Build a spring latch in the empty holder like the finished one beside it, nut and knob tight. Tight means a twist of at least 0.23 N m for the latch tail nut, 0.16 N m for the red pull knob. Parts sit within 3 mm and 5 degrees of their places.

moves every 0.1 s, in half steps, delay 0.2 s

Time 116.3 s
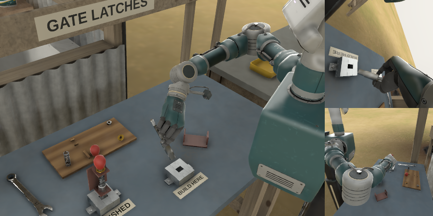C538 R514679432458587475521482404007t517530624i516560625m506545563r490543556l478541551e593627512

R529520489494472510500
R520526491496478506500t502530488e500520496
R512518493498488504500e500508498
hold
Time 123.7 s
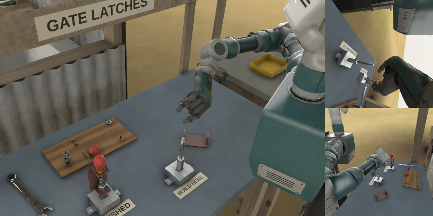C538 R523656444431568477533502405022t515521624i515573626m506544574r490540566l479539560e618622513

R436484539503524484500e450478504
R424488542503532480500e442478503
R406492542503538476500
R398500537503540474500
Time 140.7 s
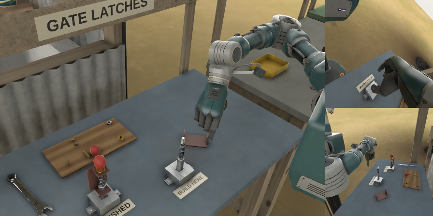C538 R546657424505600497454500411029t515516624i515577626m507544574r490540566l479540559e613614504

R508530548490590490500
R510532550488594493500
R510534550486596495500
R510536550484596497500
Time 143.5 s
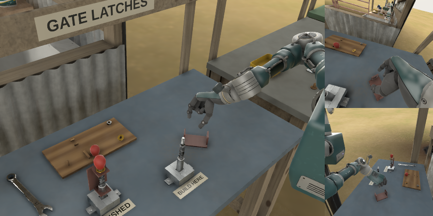C538 R540681465465592480449500586029t515516624i515577626m507544574r490540566l479540559e634629504

R522518505498536506500
R524518501498534504500
R526518499498534504500
R528518497500534504500
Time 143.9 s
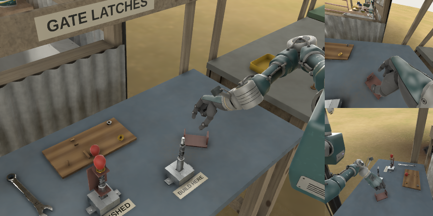C538 R544685467457590489473499596029t515516624i515577626m507544574r490540566l479540559e631633503

R530520497500534504500
R530520497500532506500
R530522497500530506500e488522493
R526526495500526504500
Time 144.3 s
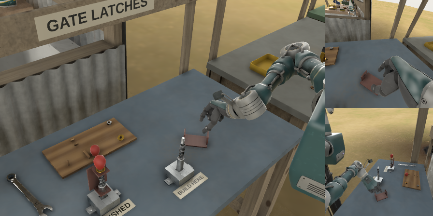C538 R550689468452588500498499600029t515516624i515577626m507544574r490540566l479540559e627640502

R518526495500518502500
R510518496500510500500
hold
R500500498
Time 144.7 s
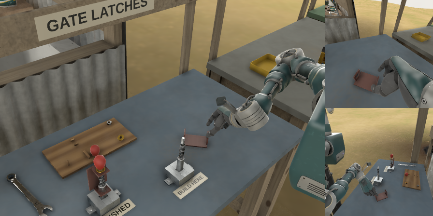C538 R554694468450586508514500599029t515516624i515577626m507544574r490540566l479540559e625644500

hold
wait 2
R500520498500496500500
R502542498500492500500
R502548498
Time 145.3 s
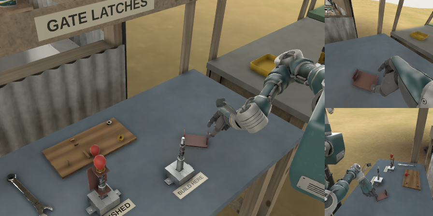C538 R554695468450586508515499599029t515516624i515577626m507544574r490540566l479540559e625645500

R502542498500498500500
R500524496
hold
R500500498
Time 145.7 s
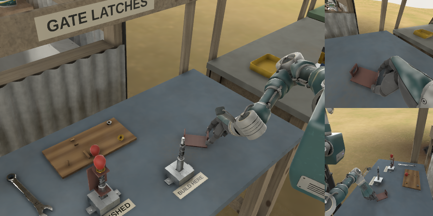C538 R554705468450587506512500599029t515516624i515577626m507544574r490540566l479540559e627648499

hold
R502500498t500504500i500497500
R502502498t500510500i500491500
R502506496t500513500i500487500
Rt500504499i500495499
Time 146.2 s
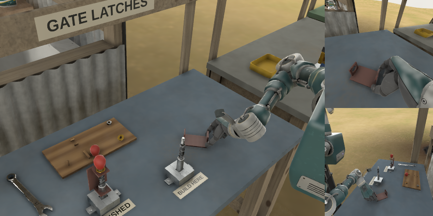C538 R555705468450587506511500599024t516520625i515574626m507544574r490540566l479540559e627648499

R502502498t500512497i501488496m500500498r500500498l500500499
Rt501524492i503476491m500500497r500500497l500500497
Rt502531489i504470489m500500497
Ri505471489m500500497r500500497
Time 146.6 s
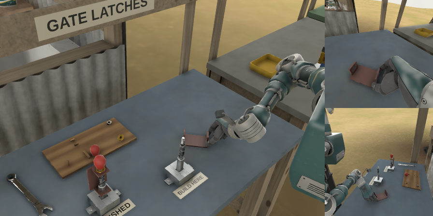C538 R555706468450586506511500599018t516524624i515569625m507544572r490540565l479540558e627648499

Rt502532489i505470489m500500497r500500497l501501498
Rm500500497l501501498
Rt502531489m500500497r500500497l500501498
hold
Rm500500497r500501497l500500498
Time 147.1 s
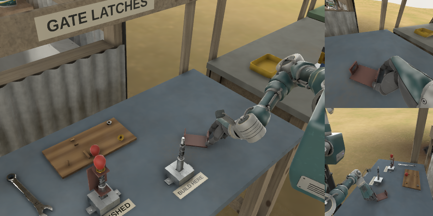C538 R555706468450587506511500599017t516525624i515569625m507544568r490540561l479541554e627648499

R498498498500500498500
R492478498500500494500m500500497r500501498l500501498e486484507
R482456499500500490500
R474444499499500486500i505469488m500501498r499501499
R470446499499500486500
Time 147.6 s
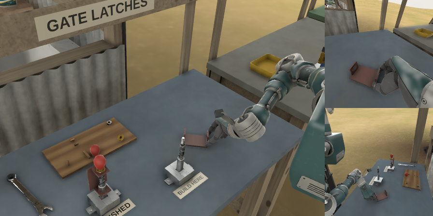C538 R554703468453588506512500599017t515525624i515569625m507544564r490541557l478541552e624646500

R462450500497500486500
R458456500497498486500t506531489r500501499l500500499
R454458502499498486500t510530489e452474500
R458454502499500488500t513530489i495470487r500501499
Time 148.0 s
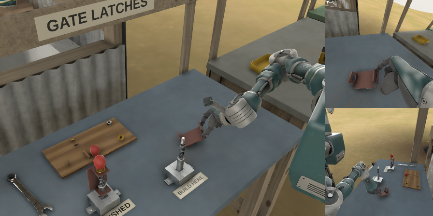C538 R547693469463593504512500599015t509526623i525568625m507545563r490542557l478542552e615642500

R472436497500496492500
R490422490500488496500t514531489
R497420488502480496500e496448510
R497430484502476494500t506533488i502471489r500501500e497432512
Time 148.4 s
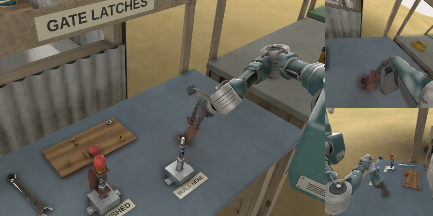C538 R539682469470595503509500600017t515524624i518568625m507545563r490543556l478542551e608636501

R493440480502470490500e498430510
R491446478502466490500t500532488e504434508
R491452478502464490500e504430506
R493456476503462488500t498530489i505472490
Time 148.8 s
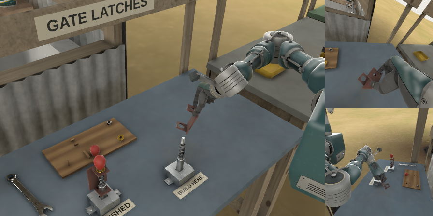C538 R538668466476597498489499599017t522525624i514568625m507545563r490543556l478542551e607622503

R488450469505450486500e506448500
R484442461509434482500
R482438451515420479500t499529490
R479440443519410479500
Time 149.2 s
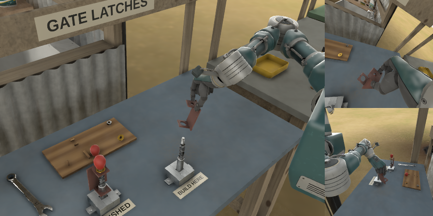C538 R536658460487599495457499590017t520525624i514569625m507545563r490543556l478542551e607610502

R479446439523406483500t498528490i505472490
R481452439525406487500
R483460439528404491500t498528490
R485466441530406495500t499529490
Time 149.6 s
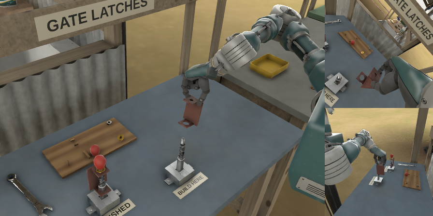C538 R532646449502600507410499544017t519525624i515569625m507545563r490543556l478542551e603603501

R487472443530410501500t500531489i504470488
R489480446526416505500
R492486456520430507500e502502502
R494492466514444507500t501530489i505471489e506504504
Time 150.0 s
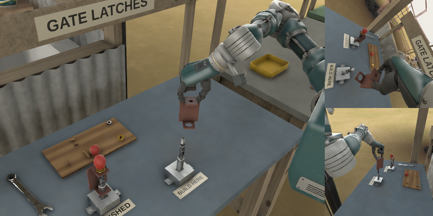C538 R529640438493596528402500478017t516525624i514569625m507545563r490543556l478542551e600601499

R497498474512456507500e508508506
R497502476510462508500e506512504
R497502478508466508500e506514504
R497506480506468508500t501529490e508514504
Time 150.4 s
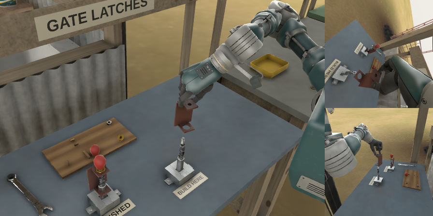C538 R527638432477592532419500442017t516525624i514569625m507545563r490543556l478542551e601602500

R497516482506474506500
R499524486504480504500
R500516490502488502500
hold
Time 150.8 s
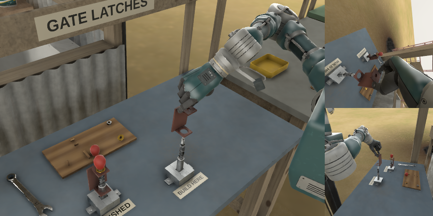C538 R525641428466589531433500426017t517525624i514569625m507545563r490543556l478542551e601605500

hold
R498508502498496496500
R494518508498492494500
R496528506498494496500t500529490i505472490
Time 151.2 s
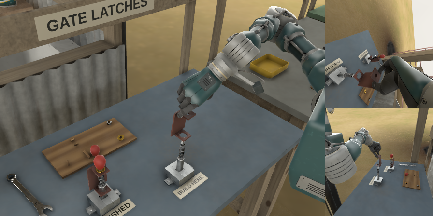C538 R525643428464589529436500423017t516525624i514569625m507545563r490543556l478542551e602607501

R498528500
R500518496
hold
hold
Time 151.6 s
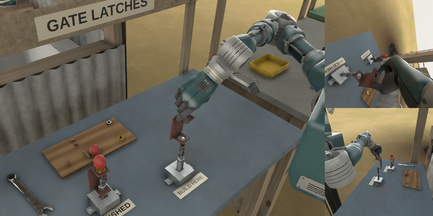C538 R524649429466590527439500421017t516525624i515569625m507545563r490543556l478542551e603610501

Ri504471489
R502498496
R504502494
R504504492
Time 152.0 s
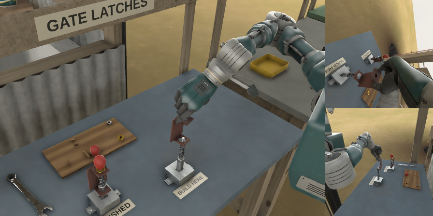C538 R524649429466590527439500421017t515525624i514569625m507545563r490543556l478542551e603610501

R504506492
R502506492
R502506494
R502504496
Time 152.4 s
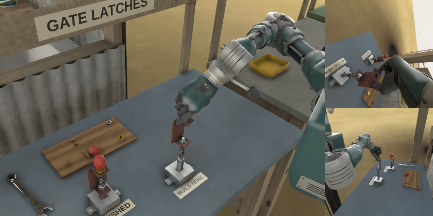C538 R525651428466590527439500421017t515525624i514569625m507545563r490543556l478542551e602611501

R502504496
R502504496
R502504496
R500506496
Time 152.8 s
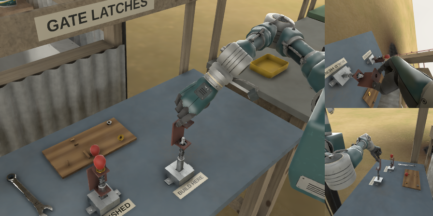C538 R525652428466590527439500421017t515525624i514569625m507545563r490543556l478542551e602612501

R500508496
R500508498
R502508498500500500500
R502510498498500500500
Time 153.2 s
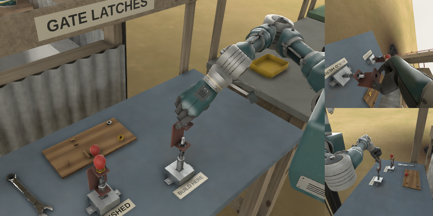C538 R525654428466590527439500421017t515525624i514569625m507545563r490543556l478542551e602613501

R502510498498502500500
R500508498498502498500
R500508498
R500508498498502500500
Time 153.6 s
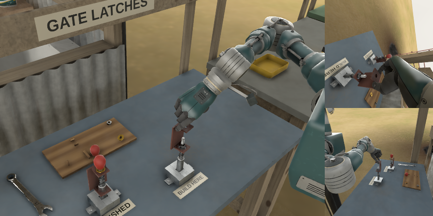C538 R525656428466590526438499421017t515525624i514569625m507545563r490543556l478542551e603615502

R502508498
R502508498498502500500
R500510500
R500510500498502500500
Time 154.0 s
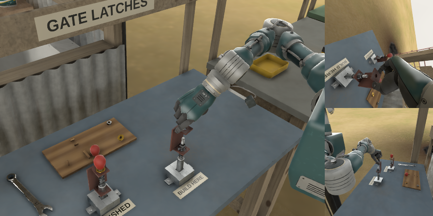C538 R525658429467591525438499422017t515525624i514569625m507545563r490543556l478542551e603617502

R500508498
R500508498498502498500
R500508498
R502508498
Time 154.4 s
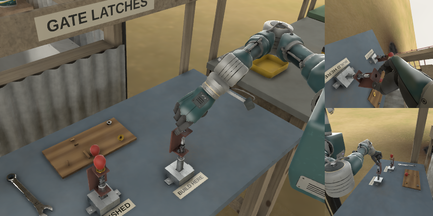C538 R525661429467591524437498423017t515525624i514569625m507545563r490543556l478542551e604618502

R502504498
hold
hold
R500500496
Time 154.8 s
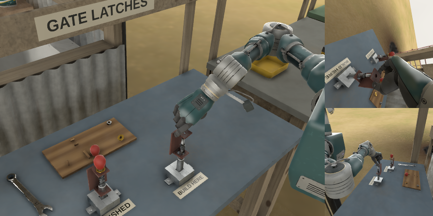C538 R525663429468592523436498423017t515525624i514569625m507545563r490543556l478542551e604619502

R500506494t500528490i505472490
R500510494
R500510494500498500500
R500508496t502530489i504470488
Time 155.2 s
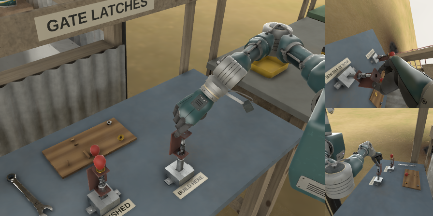C538 R525664429468592523436498423017t514525624i515569625m507545563r490543556l478542551e604620502

R500508496t504531489
R500506498502500500500
R502504496
R502502496
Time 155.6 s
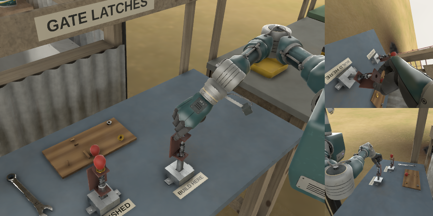C538 R524666429468592523437498422017t513525624i514569625m507545563r490543556l478542551e603622502

R502502496
R500502498
R500502498
R502506498
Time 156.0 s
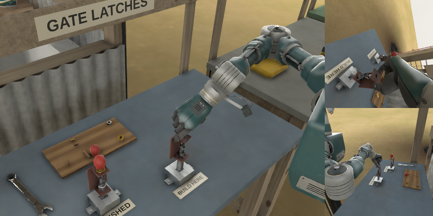C538 R524667429468592524437498422017t513525624i515569625m507545563r490543556l478542551e603622502

R500498496t505532488i505470488
R502496496
hold
hold
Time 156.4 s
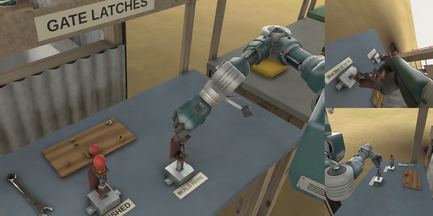C538 R524667429468592524437498422017t513525624i516569625m507545563r490543556l478542551e603622502

hold
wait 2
R500500496t506532488
R502502496
R502504498
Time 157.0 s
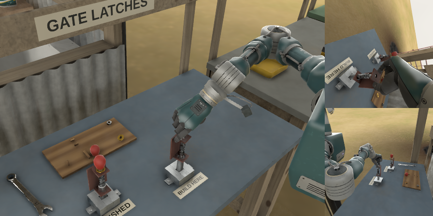C538 R524667429468592524437498422017t514525624i516569625m507545563r490543556l478542551e603622502

R500506498
R500496496
hold
hold
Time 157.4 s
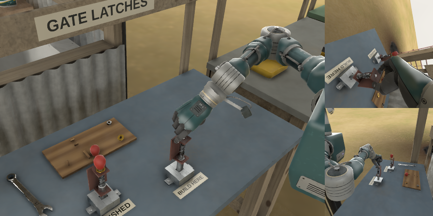C538 R524668429469592524437498422017t516525624i516569625m507545563r490543556l478542551e603622502

hold
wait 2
R502482498500500498500
R502470498
R500474498
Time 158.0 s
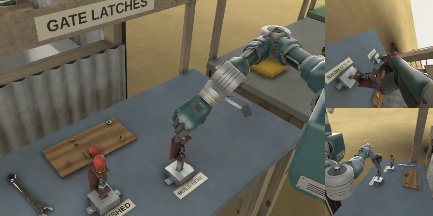C538 R524667429469592524437498422017t516525624i516569625m507545563r490543556l478542551e603621502

hold
hold
hold
R502502496502500502500
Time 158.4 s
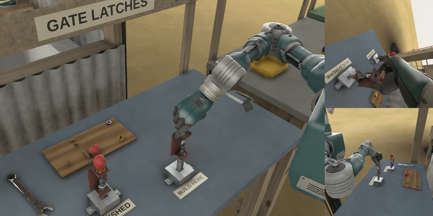C538 R524663429469592523437499422017t516525624i516569625m507545563r490543556l478542551e603620502

R500506496502500504500
R500508498502502504500
R500508498502502504500
R502508498502502504500
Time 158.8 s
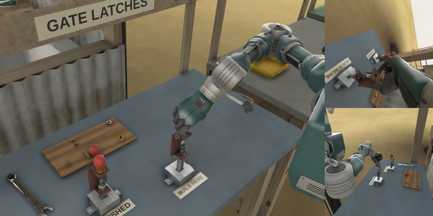C538 R524664429468592524437498423017t516525624i516569625m507545563r490543556l478542551e603621502

R502508498
R500508498
R500504496
R500502496
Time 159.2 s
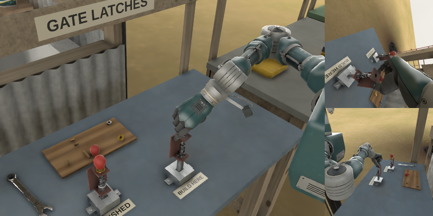C538 R524666429466591526436498423017t516525624i516569625m507545563r490543556l478542551e604623502

R502502496
R502504496
R502498496
hold
